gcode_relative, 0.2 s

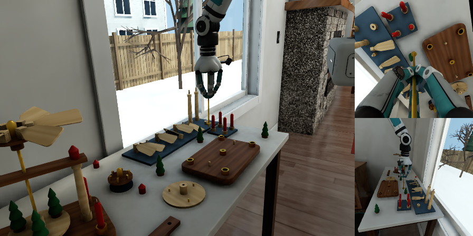R 551 -135 201, 0 -1 -100, 0 100 -1, 1, tips 0 -7 147, 8 -2 147, 5 8 147, -5 8 147, -8 -2 148. Base. Camera 205 764 423, 46 -83 -31, -88 -46 -5

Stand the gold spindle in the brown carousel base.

G91 G1 X-31.1 Y44.9 Z-1.0 A0.0 B0.0 C0.0 S0.0
M100 (middle) 0.0 1.1 1.3
